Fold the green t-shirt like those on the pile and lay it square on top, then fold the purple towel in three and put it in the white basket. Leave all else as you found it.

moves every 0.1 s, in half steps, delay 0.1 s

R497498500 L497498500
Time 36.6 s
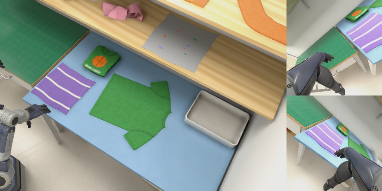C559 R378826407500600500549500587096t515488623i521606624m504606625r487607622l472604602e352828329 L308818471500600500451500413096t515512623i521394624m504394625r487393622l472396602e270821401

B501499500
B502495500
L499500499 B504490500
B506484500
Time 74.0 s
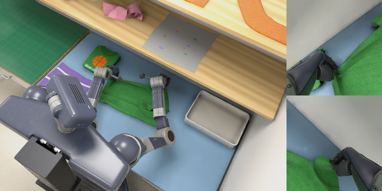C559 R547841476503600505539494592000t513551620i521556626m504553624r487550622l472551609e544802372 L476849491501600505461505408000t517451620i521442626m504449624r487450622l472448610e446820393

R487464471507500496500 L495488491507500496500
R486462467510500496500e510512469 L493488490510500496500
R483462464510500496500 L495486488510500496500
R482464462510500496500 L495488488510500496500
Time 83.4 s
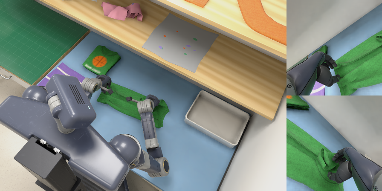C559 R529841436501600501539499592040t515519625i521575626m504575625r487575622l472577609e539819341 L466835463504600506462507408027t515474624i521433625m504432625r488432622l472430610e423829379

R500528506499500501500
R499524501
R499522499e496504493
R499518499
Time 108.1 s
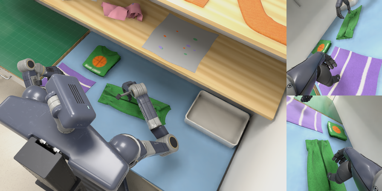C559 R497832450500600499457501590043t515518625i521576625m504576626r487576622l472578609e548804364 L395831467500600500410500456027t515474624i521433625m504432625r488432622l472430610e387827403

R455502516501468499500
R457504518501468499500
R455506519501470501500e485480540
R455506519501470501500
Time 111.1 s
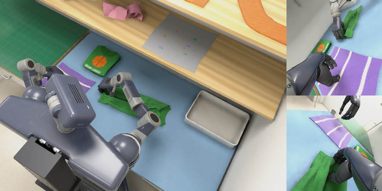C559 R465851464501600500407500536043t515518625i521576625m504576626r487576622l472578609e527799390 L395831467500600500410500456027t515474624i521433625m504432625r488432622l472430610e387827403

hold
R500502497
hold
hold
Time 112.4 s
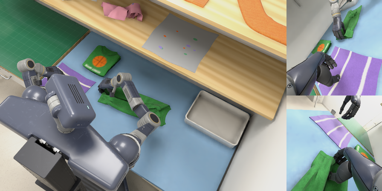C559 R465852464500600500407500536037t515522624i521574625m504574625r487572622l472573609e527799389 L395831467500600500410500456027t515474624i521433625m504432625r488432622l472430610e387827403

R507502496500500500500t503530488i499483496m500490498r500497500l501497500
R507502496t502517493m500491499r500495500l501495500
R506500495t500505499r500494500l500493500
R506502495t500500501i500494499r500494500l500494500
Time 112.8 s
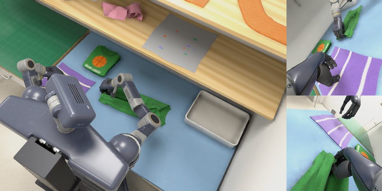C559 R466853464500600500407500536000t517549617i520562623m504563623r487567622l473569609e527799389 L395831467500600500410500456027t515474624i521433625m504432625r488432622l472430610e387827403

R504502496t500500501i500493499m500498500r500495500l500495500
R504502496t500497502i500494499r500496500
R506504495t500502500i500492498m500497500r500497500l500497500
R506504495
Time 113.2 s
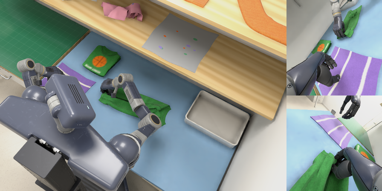C559 R467852463500600500407500536000t517547619i520561624m504560623r487561622l472563609e528800388 L395831467500600500410500456027t515474624i521433625m504432625r488432622l472430610e387827403

R507504493t502513494i500489496m500495499
R509504495t502519490i500485494m501494498r500498500l500499500
R509506495t502519490i499484494m501494498l500498500
Rt502519490i499483494r500498500
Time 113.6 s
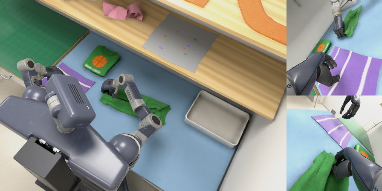C559 R468852463500600500407500536000t517548619i521560624m504557623r487559622l472561609e528800388 L395831467500600500410500456027t515474624i521433625m504432625r488432622l472430610e387827403

R506504495t502519490i499482494m500495499r500498500l500498500
Rt503519489m500495498r500498500l500498500
Rt503520489i499480493m500494498r500498500l500498500
R502508496m500494498r500498500l500498500
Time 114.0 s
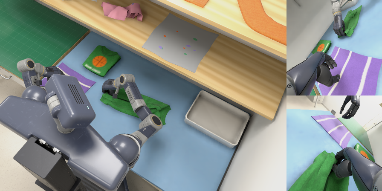C559 R469852463500600500407500536000t517549619i521560625m504555623r487556622l472558609e529800387 L395831467500600500410500456027t515474624i521433625m504432625r488432622l472430610e387827403

Rt503520489
R502506496t503521488i499479492m500494498r500498500l500498500
Rt503522488
Ri497479491r500498500l500498500
Ri495481492m501495498
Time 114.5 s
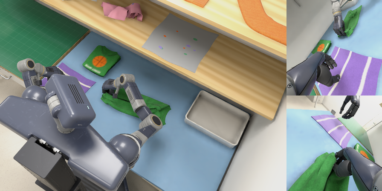C559 R469852463500600500407500536000t516554618i525556625m504551623r487553622l472555609e529800387 L395831467500600500410500456027t515474624i521433625m504432625r488432622l472430610e387827403

Rr500498500l500498500
Ri497481492m501495498
hold
hold
Rt504518490
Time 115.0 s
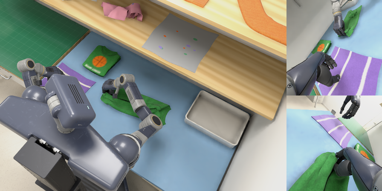C559 R469852463500600500407500536000t515554618i524556625m504551623r487551622l472553609e529800387 L395831467500600500410500456027t515474624i521433625m504432625r488432622l472430610e387827403

Ri496481492
hold
Rt504518489m500494497r500499500
Ri492487494l501499500
hold
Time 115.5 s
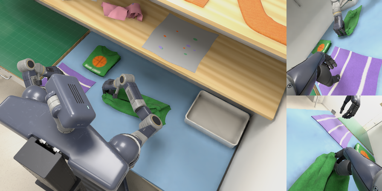C559 R469853463500600500407500536000t516556618i528550623m504551623r487551622l472553609e529800387 L395831467500600500410500456027t515474624i521433625m504432625r488432622l472430610e387827403

Rt505516490i494487494
Ri497484493
hold
hold
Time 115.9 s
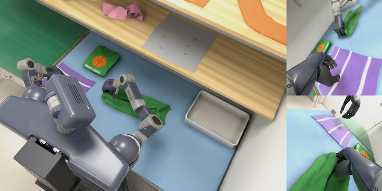C559 R469853463500600500407500536000t512557617i523552624m503551623r487550622l473552609e529800387 L395831467500600500410500456027t515474624i521433625m504432625r488432622l472430610e387827403

hold
R504494496t508516490
R507488496501500501500
R510484496501500504500
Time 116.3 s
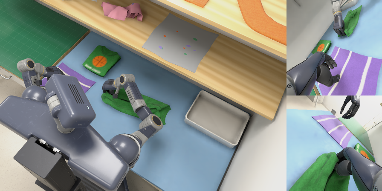C559 R470852462500600500407500536000t511557617i521553624m502552624r487550622l473552609e529800387 L395831467500600500410500456027t515474624i521433625m504432625r488432622l472430610e387827403

R510478493
R512474492500500503500
R515474492501498504500
R516474491
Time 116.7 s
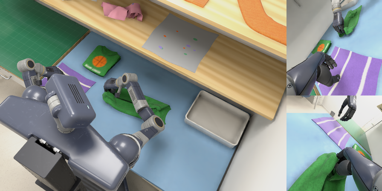C559 R472847462497600501407497536000t511557617i521553624m502552624r487550622l473552609e532800386 L395831467500600500410500456027t515474624i521433625m504432625r488432622l472430610e387827403

R516474491501500504500
R519472491503500506500
R519474491501500504500
R520476490501500504500
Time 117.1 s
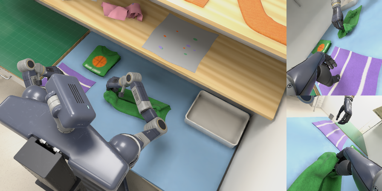C559 R476842460494600502407494536000t511557617i521553624m502552624r487550622l473552609e535800383 L395831467500600500410500456027t515474624i521433625m504432625r488432622l472430610e387827403

R520476490503500506500
R520476490
R517478489501500504500
R519480491501500504500
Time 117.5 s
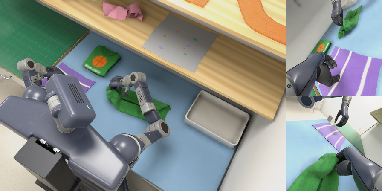C559 R480836459491600503407490536000t511557617i521553624m502552624r487550622l473552609e538801380 L395831467500600500410500456027t515474624i521433625m504432625r488432622l472430610e387827403

R516484491501500504500e513496491
R515486492501500504500
R512488492
R509492495
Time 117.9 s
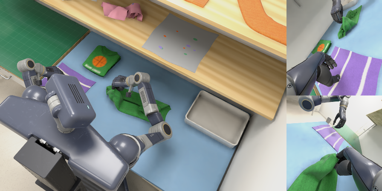C559 R483833457488599504408487536000t511557617i521553624m502552624r487550622l473552609e541800378 L395831467500600500410500456027t515474624i521433625m504432625r488432622l472430610e387827403

R503496497501500501500
hold
hold
hold
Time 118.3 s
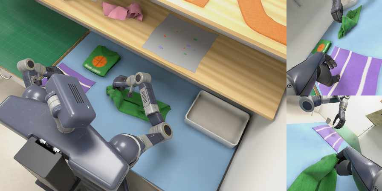C559 R484833457487599505408486536000t511557617i521553624m502552624r487550622l473552609e541800377 L395831467500600500410500456027t515474624i521433625m504432625r488432622l472430610e387827403

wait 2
R494502500499500499500
R489508502
R484510504500500497500
R483512502499500496500
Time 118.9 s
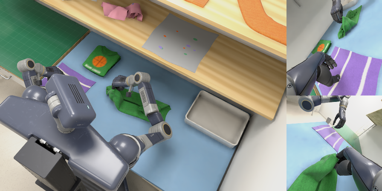C559 R482834458488599504408487536000t511557617i521553624m502552624r487550622l473552609e540800378 L395831467500600500410500456027t515474624i521433625m504432625r488432622l472430610e387827403

R481514503499500496500
R480516505499500496500
R478518506499500496500
R477520505499500496500
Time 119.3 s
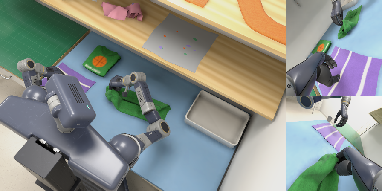C559 R478837459491600503407491536000t511557617i521553624m502552624r487550622l473552609e538800381 L395831467500600500410500456027t515474624i521433625m504432625r488432622l472430610e387827403

R479520503500500494500
R479522503500500494500
R479522503499500496500
R479520503497500497500
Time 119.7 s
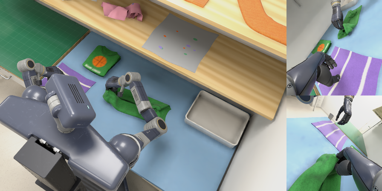C559 R474842461495600502407495536000t511557617i521553624m502552624r487550622l473552609e534800384 L395831467500600500410500456027t515474624i521433625m504432625r488432622l472430610e387827403

R480520505499500496500
R481520503
R486520502500500497500
R487520501
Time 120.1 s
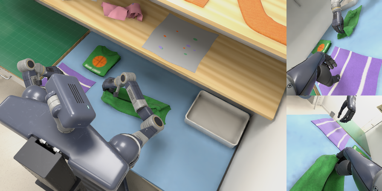C559 R469847462498600501407498536000t511557617i520553624m502552624r487550622l473552609e530800386 L395831467500600500410500456027t515474624i521433625m504432625r488432622l472430610e387827403

R489516499500500497500
R490514498e494494511
Re497494508
R499500499500500500500
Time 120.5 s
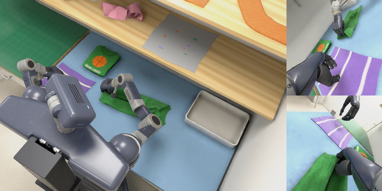C559 R466851462500600500407500536000t511557617i520553624m502552624r487550622l473552609e528800388 L395831467500600500410500456027t515474624i521433625m504432625r488432622l472430610e387827403

hold
hold
hold
R496498498t508515491i499484493
R492498500t506505498i500490496m502496498r500503500l499503500
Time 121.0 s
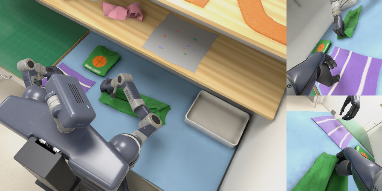C559 R466851463500600500407500536000t511557617i520553624m502552624r487550622l473552609e528800388 L395831467500600500410500456027t515474624i521433625m504432625r488432622l472430610e387827403

R490500501t505482505i500506500m501507500r499512500l499513500
R490500501t504478507i500505501m501506501r499509500l500506500
R492498500t503467507i498514501m502514501r500511501l500511500
R493498501t503468509i499509502m500509503r501504500l501504500
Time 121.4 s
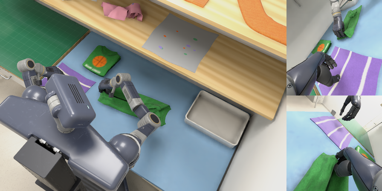C559 R464851463500600500407500536000t514550619i522558625m503555623r487559622l472560609e527799389 L395831467500600500410500456027t515474624i521433625m504432625r488432622l472430610e387827403

R493498501t502475503i499512500m501512501r501509500l500511500
R493498501t500496500i500503500m501504500r500505500l500505500
R493498501t499495499i500508500m501510500r500510500l500510500
R493498501t499502499i501501500m500503500r500504500l500504500
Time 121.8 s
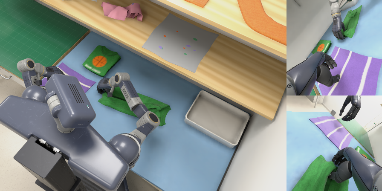C559 R462851464500600500407500536032t516522625i521569625m504568625r487568622l472570610e526799390 L395831467500600500410500456027t515474624i521433625m504432625r488432622l472430610e387827403

R493498501t499496500i500506500m500507500r500507500l500507500
R493498501
R494498500i500503500
R494498500t500497500i500503500m500503500r500503500l500503500
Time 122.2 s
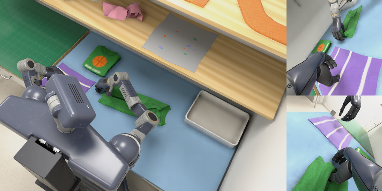C559 R460851465500600500407500536042t515519624i521575625m504575625r487575622l472578610e524798391 L395831467500600500410500456027t515474624i521433625m504432625r488432622l472430610e387827403

R493494501
R493488501
R496482501
R496476501t500497500i500502500m500502500r500503500l500502500
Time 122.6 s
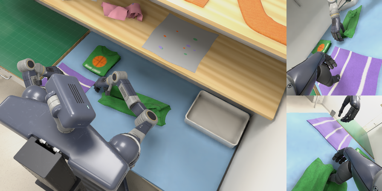C559 R459850465500600500407500536046t515516624i521578625m504577625r487578622l472580610e523798392 L395831467500600500410500456027t515474624i521433625m504432625r488432622l472430610e387827403

R496474501500498500500
R497474500t500498500m500502500
R501478501
R507478507
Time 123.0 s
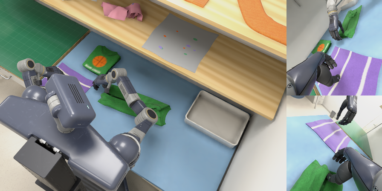C559 R458844466500600500406500535051t515514624i521579625m504580625r487580622l472582610e523796394 L395831467500600500410500456027t515474624i521433625m504432625r488432622l472430610e387827403

R511480512
R516482515
R522482521
R524482527
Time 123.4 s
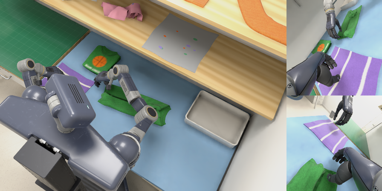C559 R461840470500600500406500535051t515514624i521579625m504580625r487580622l472582610e523793395 L395831467500600500410500456027t515474624i521433625m504432625r488432622l472430610e387827403

R527482527
R527482527
R518490516
hold
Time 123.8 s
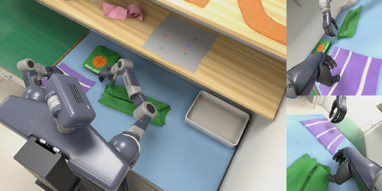C559 R466837476500600500407500536051t515514624i521579625m504580625r487580622l472582610e521789398 L395831467500600500410500456027t515474624i521433625m504432625r488432622l472430610e387827403

hold
hold
R503498497 L516498494500508500500i500499500m500499500r500499500l500499500
R504500499t500501500m500499500r500499500 L533500489500514500500t500501500i500498500m500498500r500498500l500498500
R506502500501502501500 L545500487501516501500e503502494
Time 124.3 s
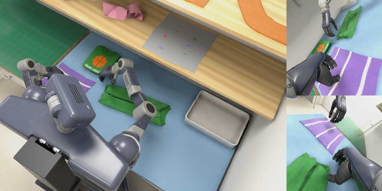C559 R467837476500600500406500535051t515514624i521579625m504580625r487580622l472582610e521788399 L396831466500600500409500458027t515474624i521432625m504432625r488432622l472430610e387827403

R506502500i500499500m500499500l500499499 L550500484500518500500t500503500i500498500m500498500r500498500l500498500e502502493
R507500499 L552500483501520499500t500502500
R504500499501500501500t500501500r500498500l500499500 L555502483501522499500t500503500i500497500m500498500r500498500l500497500
R506502500t500506500i500498500m500499500 L559504482500522500500i500498500
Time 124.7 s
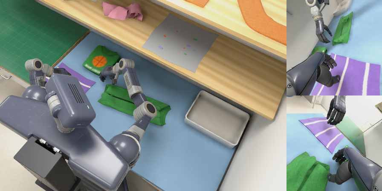C559 R468838477499600500407499536049t515515624i521579625m504579625r487580622l472581609e521788398 L406831464500600500404500471031t515476624i521430625m504430625r487429622l472428610e389828402

R507504499500500503500t500502500m500498500l500499500 L562504482500522500500t500503500i500497500m500497500r500497500l500497500
R507504499t500505500i500497500 L562504482500524500500
R506506497t500499500i500499500m499500500r500499500l500498500 L563506480500524500500t500503500i500497500m500497500r500497500l500497499
R506506497501500501500m500499500 L566508480499524499500
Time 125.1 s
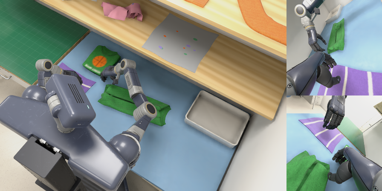C559 R469839477498600500407498536044t515518624i521577625m504577625r487578622l472580609e521789398 L420832460499600500401500488037t515479624i521427625m504427625r487426622l472424610e391828402

R506504497t500499500r500499500 L566508480499524499500t500502500i500498500m500498500r500498500l500498500
R507504499 L565508482501524499500
R506506497501502501500i500499500m500499500 L566508480501524499500
R504506496 L570512479500524500500
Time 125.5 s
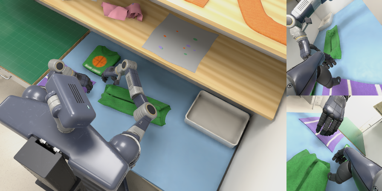C559 R470840478497600501407497536044t515518624i521576625m504576625r487577622l472578609e521790398 L434834456500600500400500507042t515481624i521424625m503425625r487424622l472422609e393828403

R506506497501500501500 L573514479500524500500
R506506497 L569518481501524499500
R504508496 L565520482501522499500e500494521
R504508496501500501500 L553520484500518500500e502494520
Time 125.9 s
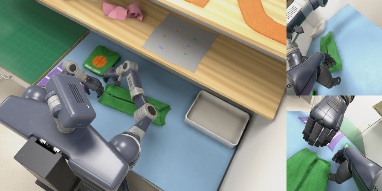C559 R471842478496600502407496537043t515518624i521575625m504576625r487577622l472578609e522791397 L450838453500600500403500526042t515482624i521424625m503424625r487424622l472422609e395828407

R504508496 L542520486499514499500e506498513
R502510496 L527520489500508497500
R500512497 L515520492501504499500
R500514497 L507520496
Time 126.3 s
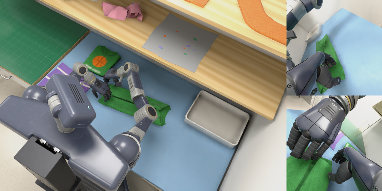C559 R472844477495600502407495537043t515518624i521575625m504576625r487577622l472578609e522792396 L459843450500600500407500536042t515482624i521424625m503424625r487424622l472422609e396827409

R500516497e497498503 L503522497
R500518497 L500522497
R500516497 L500520497
R499516496 L500518497
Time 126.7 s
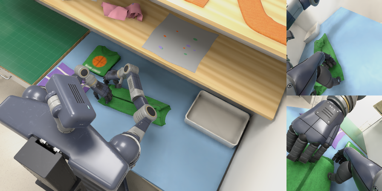C559 R472848477495600502407495537043t515518624i521575625m504576625r487577622l472578609e521792396 L460848450500600500407500537042t515482624i521424625m503424625r487424622l472422609e397828407

R502514496 L500514497
L501508499
R500500497
hold
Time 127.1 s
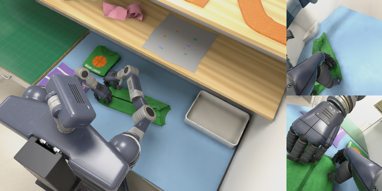C559 R472851477495600502407495537042t515518624i521575625m504576625r487577622l472578609e520793396 L460851450500600500407500536042t515482624i521424625m503424625r487424622l472422609e397829405

Lm501500500
hold
R501500499 L500500497
hold
R500500497t500499500 L500502497m500499500
hold
